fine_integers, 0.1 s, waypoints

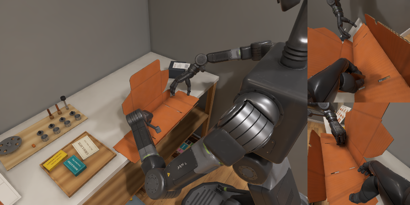R 477 -206 881, -14 27 -95, 72 69 9, 73, tips 15 5 125, 21 91 126, 4 94 125, -12 94 122, -27 92 108. L 491 98 839, 29 -1 -96, -24 97 -8, 0, tips 18 -38 124, 23 -50 126, 5 -49 124, -12 -48 121, -27 -50 108. Base. Camera -68 613 1639, 53 -56 -64, -75 -66 -5
47685,-20606,88114,-11121,-26678,-2821,7271,1524,489,12520,2100,9132,12596,444,9389,12516,-1228,9404,12156,-2706,9154,10829,49055,9803,83941,-3572,28324,-694,0,1754,-3847,12378,2259,-5042,12551,495,-4937,12423,-1170,-4785,12063,-2690,-4960,10834,0,0,0

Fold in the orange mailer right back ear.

48905,-23524,88114,-13046,-25305,-2888,7153,1525,684,12424,2099,9123,12550,441,9131,12515,-1231,9274,12157,-2732,9331,10726,48766,9868,81943,-3486,28567,-501,0,1930,-6745,11036,1961,-3384,11720,495,-4460,12069,-1156,-4563,11972,-2619,-4871,10834,11,-22,3
